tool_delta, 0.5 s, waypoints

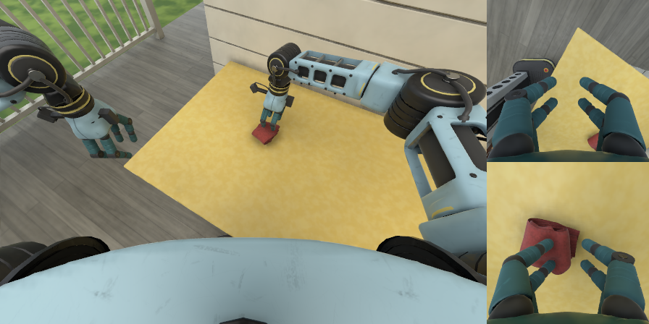R 104 496 435, -1 100 -2, 45 2 89, 40, tips 19 -28 131, 19 28 131, -19 28 131, -19 -28 131. L -307 374 244, 0 100 0, 0 0 100, 32, tips 18 25 131, 19 -24 131, -19 -24 131, -19 24 131. Base. Head 0 62. Camera 1344, 0 88 47, 100 0 0

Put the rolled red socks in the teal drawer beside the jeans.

R499511499476500505501t500500500i500501500m500501500r500499500 L500500500500500500501t500499500i500500500m500500500r500500501 B500500500
